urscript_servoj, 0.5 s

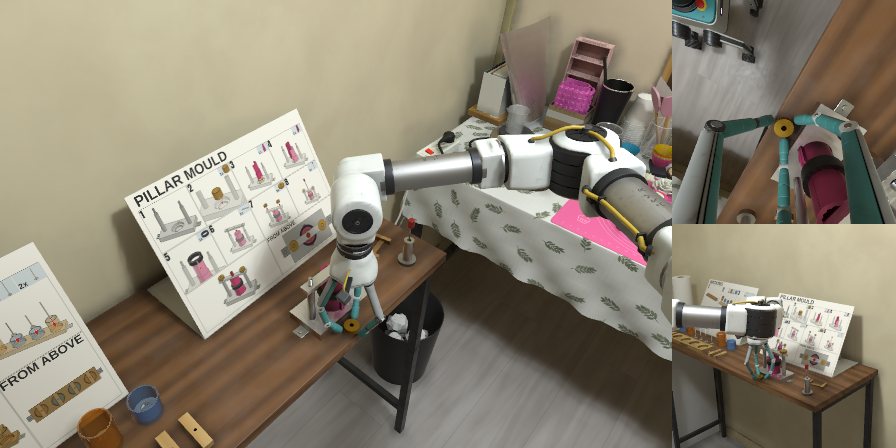R joints 78 64 -85 92 -97 82 -134, 523 -339 15, 0 0 -100, 96 -29 0, 36, tips 0 -24 200, 21 12 199, -21 12 200. Torso joints 339. Base. Camera 279 223 798, 34 -68 -65, -90 -45 0
servoj([1.3657, 1.1105, -1.4829, 1.6091, -1.6968, 1.4384, -2.3473])
rq_move(203)
set_thumb([0.000, -0.024, 0.200])
set_index([0.021, 0.012, 0.199])
set_middle([-0.021, 0.012, 0.200])
set_torso([0.339])
set_base([0.000, 0.000, 0.0000])

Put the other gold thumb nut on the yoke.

rq_move(238)
set_thumb([0.000, -0.017, 0.199])
set_index([0.015, 0.008, 0.199])
set_middle([-0.012, 0.007, 0.200])
set_base([0.000, 0.000, 0.0001])
